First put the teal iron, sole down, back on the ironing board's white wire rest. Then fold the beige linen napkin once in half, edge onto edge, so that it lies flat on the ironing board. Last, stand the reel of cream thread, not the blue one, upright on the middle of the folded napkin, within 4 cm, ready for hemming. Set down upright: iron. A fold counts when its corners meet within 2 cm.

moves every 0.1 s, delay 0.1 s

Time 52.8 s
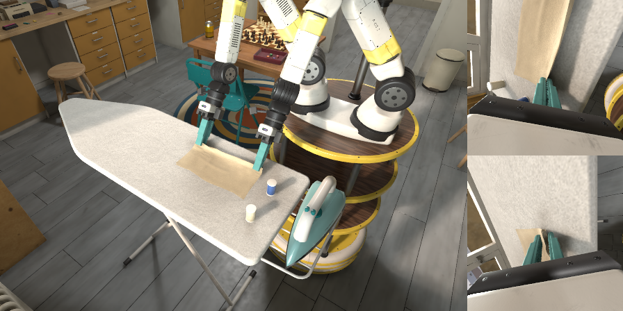C542 R475679462468581451544559568017e522548532 L524679429468581452545558568002e584549491

hold
hold
hold
R505493506 L505493507
R509486512 L509487512
R507484510503500499500 L507484509502500499500
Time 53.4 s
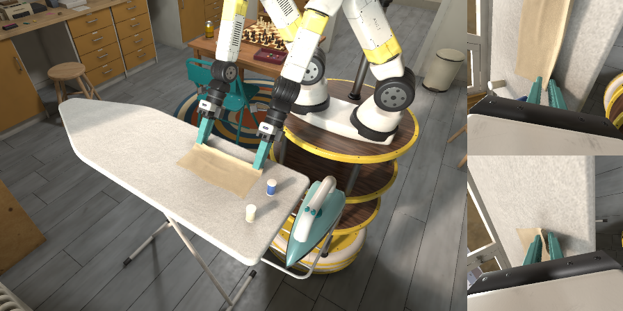C542 R475678462468581451545559568016e523547533 L525678430468581451545558568016e586549492

R503485503505500497500 L503486502505499497500e515486474
R501486499506500496500 L501489499506500496500e516485457
R500485500507500495500 L501486499507500495500e519486447
R497481499510499494500 L500482495510500493500e521489443
R493478499512500492513 L499481491513500492520e518494447
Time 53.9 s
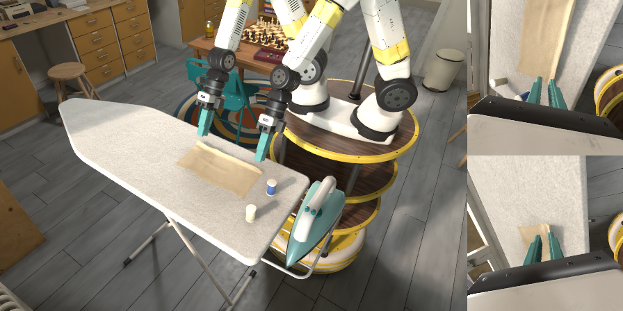C542 R476669465474588460548547574016e532542535 L526669431474588460548548574016e595541477

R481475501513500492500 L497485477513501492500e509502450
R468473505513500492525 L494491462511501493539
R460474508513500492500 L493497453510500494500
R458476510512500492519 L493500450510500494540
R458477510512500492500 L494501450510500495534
